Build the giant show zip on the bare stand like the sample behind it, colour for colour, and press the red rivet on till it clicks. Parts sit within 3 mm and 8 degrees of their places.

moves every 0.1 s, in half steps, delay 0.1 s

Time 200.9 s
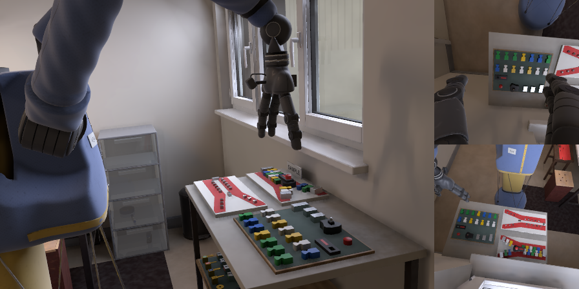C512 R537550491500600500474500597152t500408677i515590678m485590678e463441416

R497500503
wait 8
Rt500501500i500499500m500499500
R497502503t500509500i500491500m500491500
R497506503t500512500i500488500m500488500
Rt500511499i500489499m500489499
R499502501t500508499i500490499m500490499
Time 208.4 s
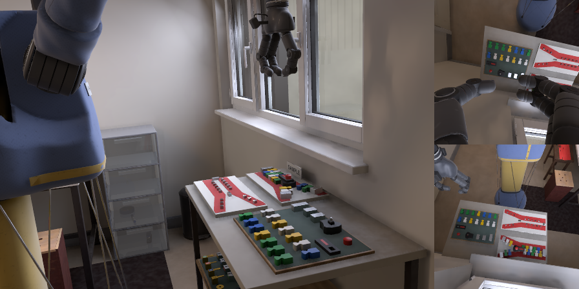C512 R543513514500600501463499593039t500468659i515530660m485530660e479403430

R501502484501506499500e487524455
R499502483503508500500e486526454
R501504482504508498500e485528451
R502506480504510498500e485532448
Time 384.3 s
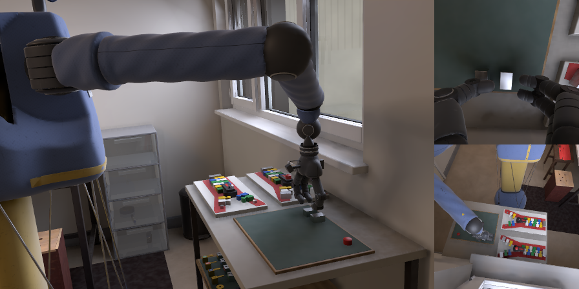C512 R569624549499600500476500597043t500466659i515531660m485531661e531495459

hold
hold
hold
R497514500499498499500t500502500i500495500m500494500
R497526500499496499500
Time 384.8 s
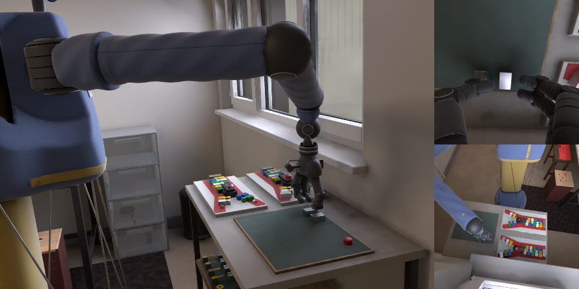C512 R569624549499600500475500597043t500466659i515531660m485531661e531495460

R497522500t500505500i500495500m500494500
Rt500506500i500495500m500494500
R496502502i500495500m500494500
Rt500503500i500495500m500494500
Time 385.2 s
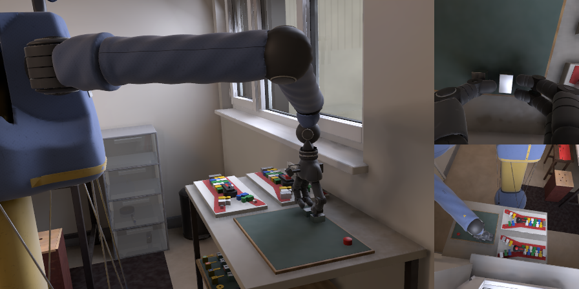C512 R569628549500600500474500596031t500471659i515526660m485524661e532497461

Rt500503500i500495500m500494500
Rt500504500i500495500m500494500
Rt500504500i500495500m500494500
Rt500500499i500495500m500499499
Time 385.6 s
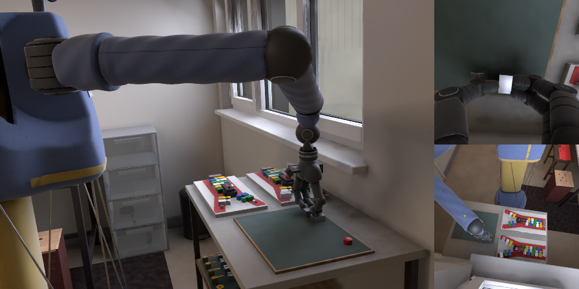C512 R568628549500600500474500596021t500475659i515520660m485517661e532497461

Rt500501499i500499500m500498499
Rt500504498i500499499m500497498
Rt500504498
Rt500505498i500498499m500496499
Rt500505498
Rt500506498i500497499m500495498
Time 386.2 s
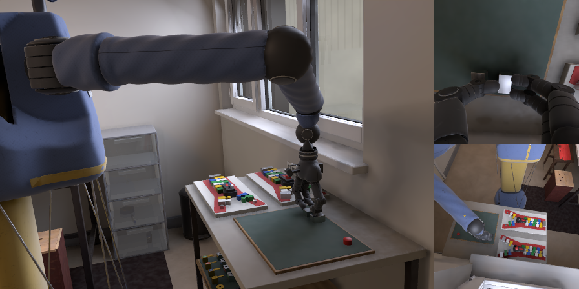C512 R568628549500600500474500596019t500476659i515517660m485516661e532497461

R497500503
R493490505
R483480512500498500500t500507497i500496498m500494498
R455474534500492500500
R427474555500488500500e502494504
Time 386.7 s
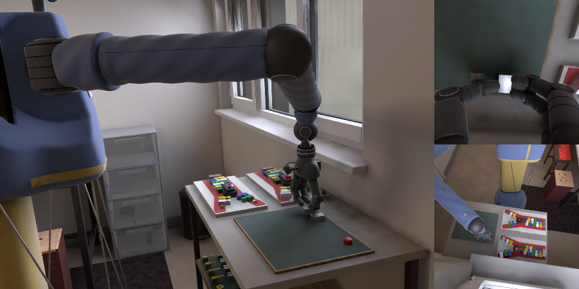C512 R566625551500600500472500596018t500476659i515517660m485517661e532496460

R411476567500486500500e506494514
R405480573500484500500e508500521
R401486574500484503500e507502528
R401490572500484503500e508506532
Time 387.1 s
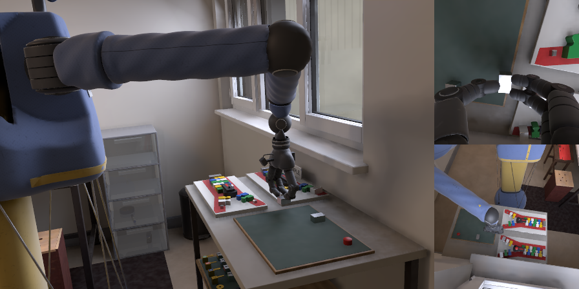C512 R546620566500600500462500592018t500476659i515517660m485517661e534494468

R409492566500486500500
R423496557500488500500
R443500540500492503500
R464498527500494503500
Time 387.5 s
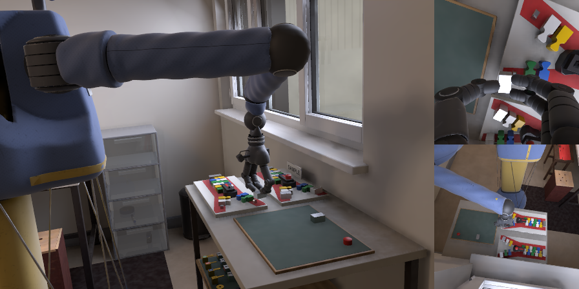C512 R528619579500600500453500588018t500476659i515517660m485517661e536494481

R483500512
hold
hold
hold
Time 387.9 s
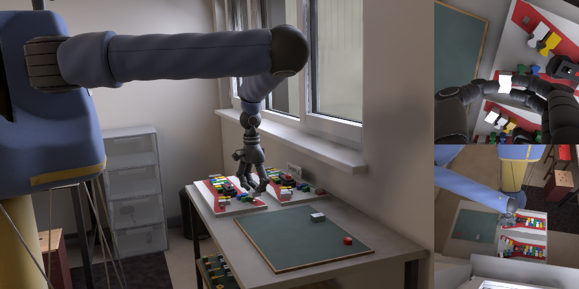C512 R525618581499600500451500587018t500476659i515517660m485517661e536495485

hold
R497504503m500493496
R497510503
R497512503
R496512502501500499500
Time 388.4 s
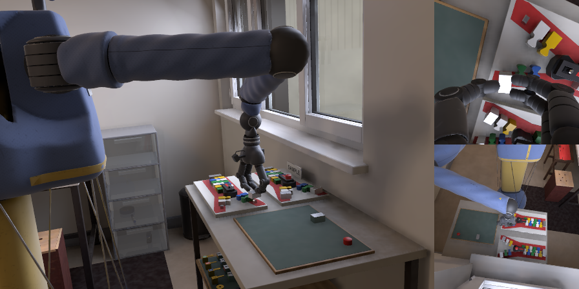C512 R525620581499600500451500587018t500476659i515517660m485516661e536496485

R497512500
R499512501
R497510503
R497510503
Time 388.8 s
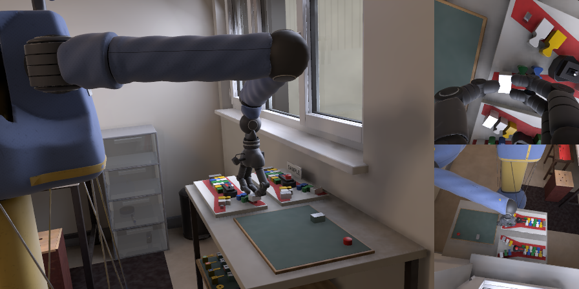C512 R525622581499600500451499587018t500476659i515517660m485516661e536498485

R499512501
R499512501
R499508501
R497504503
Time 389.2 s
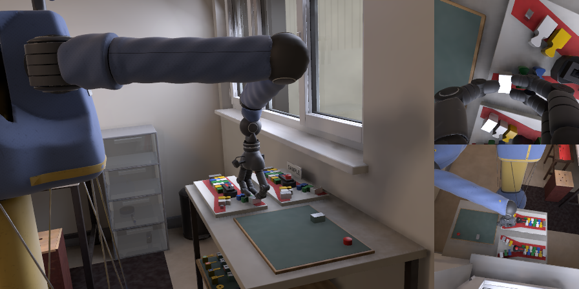C512 R525625581499600500451499587018t500476659i515517660m485516661e536499485

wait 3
R499502501t500503498i500498499m500497498
Rt500499500i500501500m500501500
Rt500498500i500502500m500502500
Rt500497500i500503500m500503500
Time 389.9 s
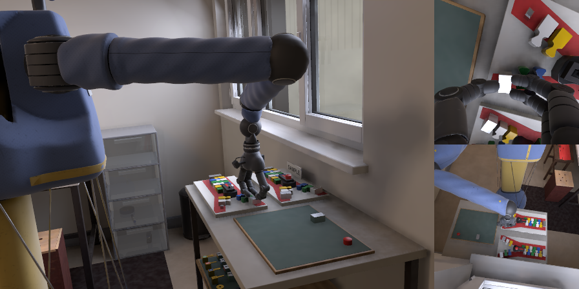C512 R525625581499600501451499587018t500476659i515517660m485517661e536500485

R496498502t500493500i500509500m500510500
R497492500t500490500i500513500m500514499
R505486494t500494499
R516484482500502500500t500497500
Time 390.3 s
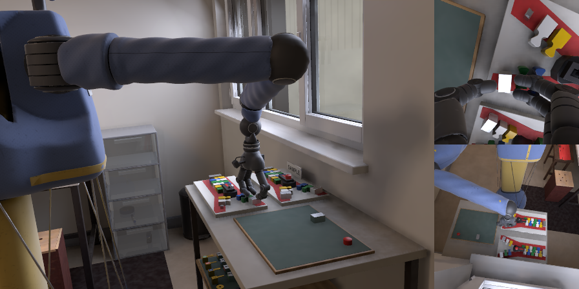C512 R525624581500600501451499587034t500469659i515525660m485525661e536499485

R541486459500506500500
R564488437500512500500e485486407
R576492424500514500500t500501500e482488402
R578498422500514500500e479498402
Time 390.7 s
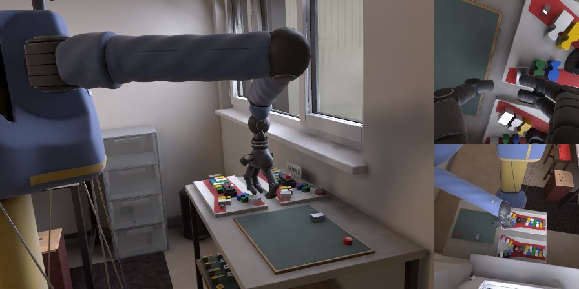C512 R534621572499600501455499589043t500466659i515531660m485532660e535496475

R578504422500514500500e478500409
R581502422499512499500e480500419
R581504422499512499500e479504426
R576510424499514499500e480510433
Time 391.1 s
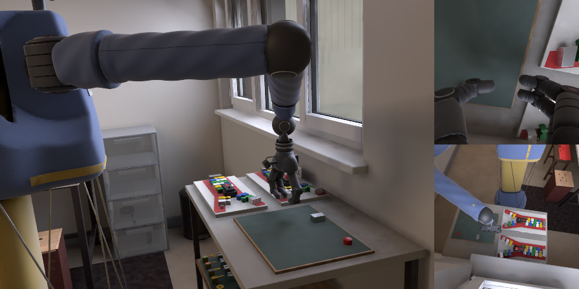C512 R553621555499600501464499593042t500467659i515531660m485532660e532494460

R568508432499514499500
R555510444499510499500
R540506463499506499500
R525504476499504499500
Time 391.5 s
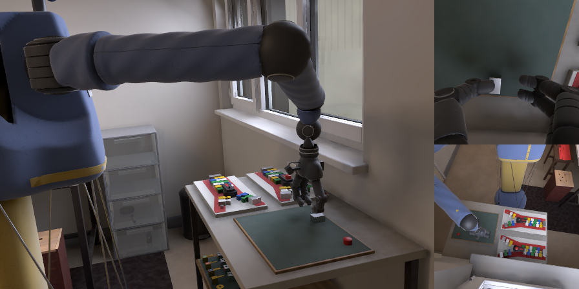C512 R568623540499600500473499596042t500467659i515531660m485532660e529495451

R510502490
hold
R497500503
hold
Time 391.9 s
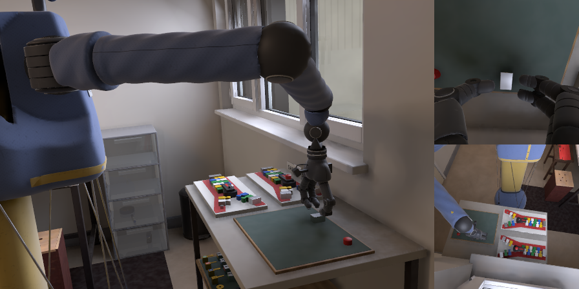C512 R572624536499600500475500597042t500467659i515531660m485532660e528495449

R497502503t500505500i500496500m500496500
R497514503t500506500i500495500m500495500
R497524503500502500500i500495500m500495500
R496518502t500503500i500495500m500495500
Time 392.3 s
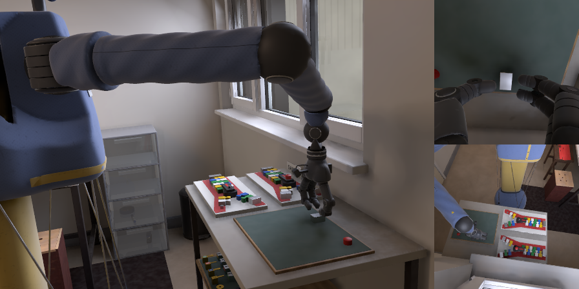C512 R572625536499600500475500597036t500471659i515529660m485529660e528496450

R496508502t500502500i500495500m500495500
Rt500502500i500495500m500495500
Rt500503500i500495500m500495500
Rt500504499i500495500m500495500
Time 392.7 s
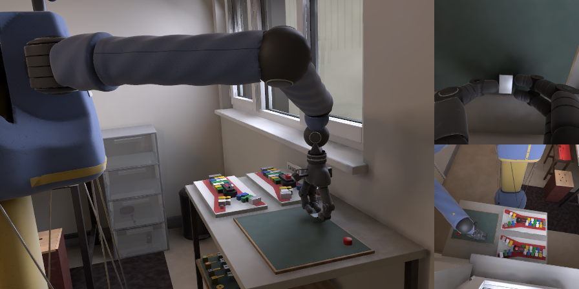C512 R572628536499600500476500597027t500474659i515523660m485523660e528498450

Ri500495500m500495500
Rt500504500i500495500m500495500
Rt500499500i500499500m500498500
Rt500501499i500499499m500499499
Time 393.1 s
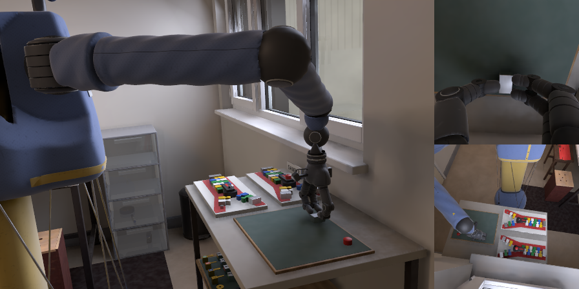C512 R572628536499600500476500597019t500477659i515518660m485518660e528497450

Rt500503497i500497498m500498498
Rt500505497i500496498m500497498
hold
Rt500507497i500495498m500496498
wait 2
R490492505
R479482511e494492483
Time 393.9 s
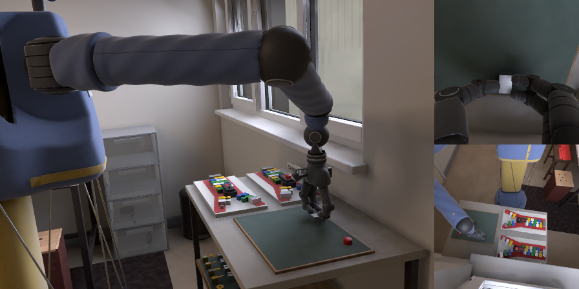C512 R571627536499600500476500597019t500477659i515518660m485518660e528498450

R453478524501504499500
R426478538500508500500
R408482543500510500500
R404482547500510500500
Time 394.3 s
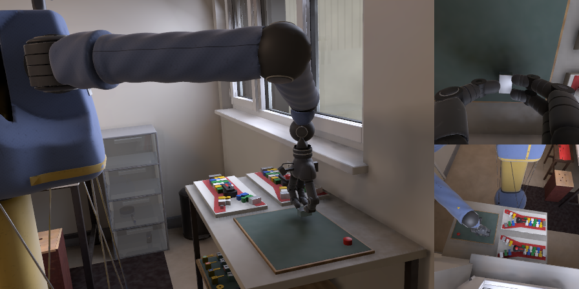C512 R560623542500600500479500598019t500477659i515518660m485518660e528496450

R401486548499508501500e500504500
R401488550499508501500e503502508
R400490549499510501500e502508504
R399492551500510503500e503506508
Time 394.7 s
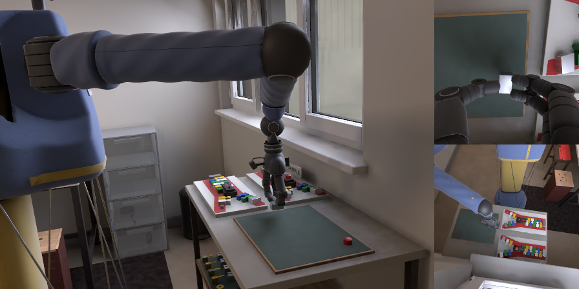C512 R538620553501600500486500599019t500477659i515518660m485518660e530495455

R397494549500510503500e508482524
R399494551500510503500e511482532
R399494553500510500500
R399500551500508500500
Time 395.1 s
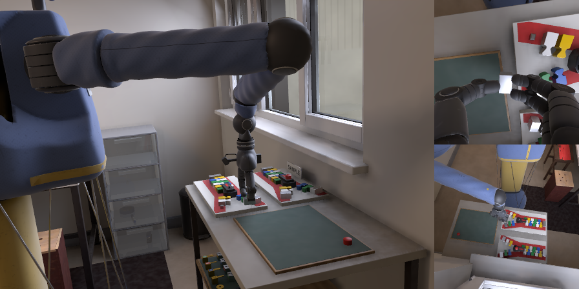C512 R516618563500600500494500600019t500477659i515518660m485518660e533492467

R408500543500508503500e505512527
R425502537500508503500e505492527
R444502528e502476521
R464500518e500478497
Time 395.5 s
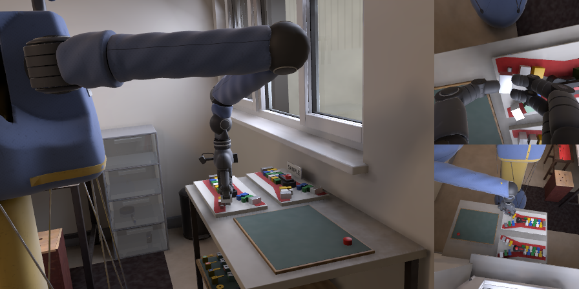C512 R498618572500600500500500600019t500477659i515518660m485518660e536493483

R482500508501502501500
R494500503
hold
R499500501499500501500
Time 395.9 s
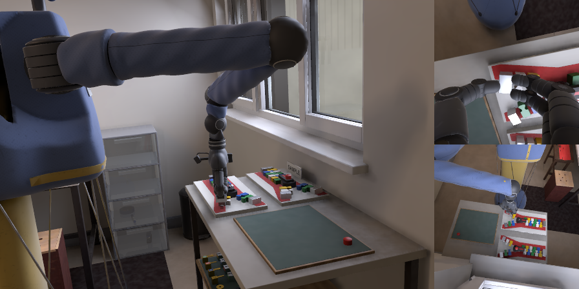C512 R495618573500600501501499600019t500477659i515518660m485518660e536490487

R497500503
hold
hold
hold
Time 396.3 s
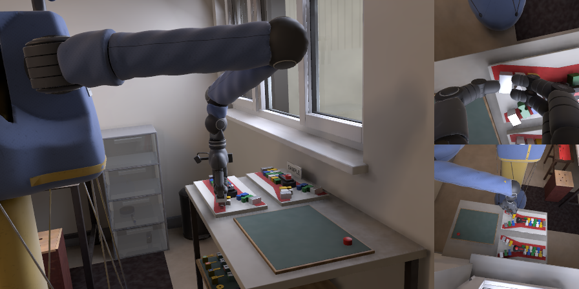C512 R495618574499600500501500600019t500477659i515518660m485518660e536490488

R499500499
hold
hold
hold
R497504503
